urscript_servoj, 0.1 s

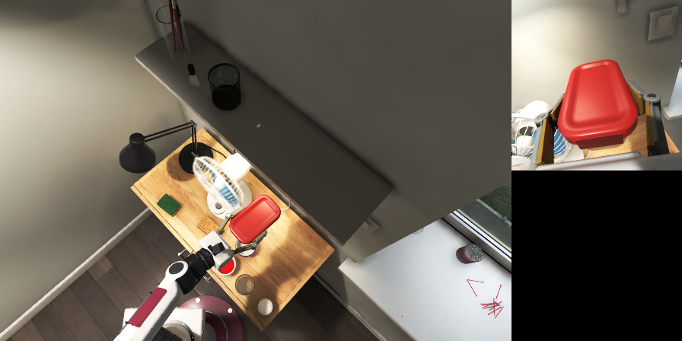R joints 28 -19 136 61 -22 -54, 397 -306 425, 64 -72 -27, -74 -67 0, 97. Camera 120 -320 1489, 40 0 -92, 0 -100 0
servoj([0.4938, -0.3292, 2.3787, 1.0706, -0.3815, -0.9463])
rq_move(84)

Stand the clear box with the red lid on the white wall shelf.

servoj([0.4462, -0.3950, 2.3092, 1.4619, -0.4060, -1.3374])
rq_move(101)
